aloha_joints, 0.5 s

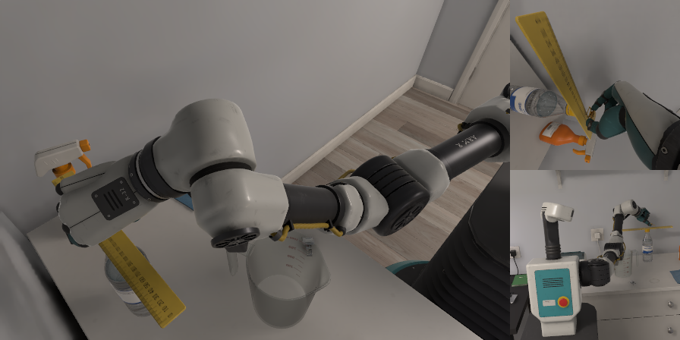R joints 90 15 47 -22 -74 -33, 720 -512 248, 3 -72 -70, 100 0 4, 9, tips 15 31 124, 15 64 125, 7 45 63, -10 43 56, -22 42 51. Torso joints 189. Camera 752 -180 606, -49 -50 -72, -71 70 0
[1.570, 0.267, 0.828, -0.391, -1.290, -0.584, 0.10, 0.015, 0.031, 0.124, 0.015, 0.064, 0.125, 0.007, 0.045, 0.063, -0.010, 0.043, 0.056, -0.022, 0.042, 0.051, 0.189]

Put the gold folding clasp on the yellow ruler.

[1.538, 0.271, 0.852, -0.383, -1.286, -0.579, 0.00, 0.016, 0.038, 0.122, 0.016, 0.057, 0.123, 0.006, 0.045, 0.063, -0.010, 0.043, 0.055, -0.021, 0.041, 0.051, 0.189]
